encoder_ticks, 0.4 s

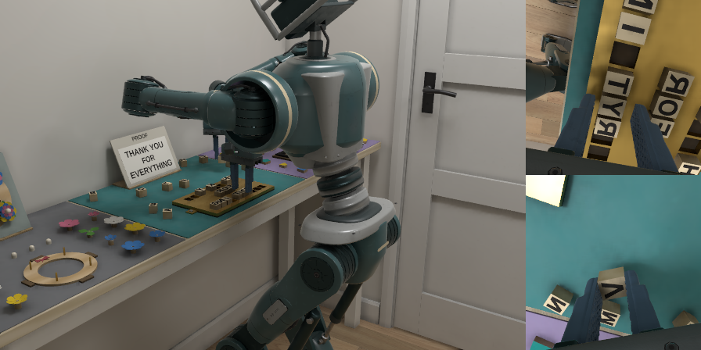R joints 100 40 -115 99 -85 72 115, 467 -186 56, -1 -1 -100, 84 54 -1, 23. L joints 92 9 -106 121 -97 76 -156, 264 -18 40, 0 0 -100, 100 1 0, 36. Torso joints 349. Base. Camera -713 1284 609, 54 -78 -31, -82 -57 0
3191,2499,745,3180,1086,2864,3354,23,3091,2145,841,3427,945,2911,271,36,349,0,0,2048

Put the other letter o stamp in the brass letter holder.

3224,2512,755,3289,1087,2883,3104,13,3123,2227,872,3407,998,2930,304,36,348,0,0,2048
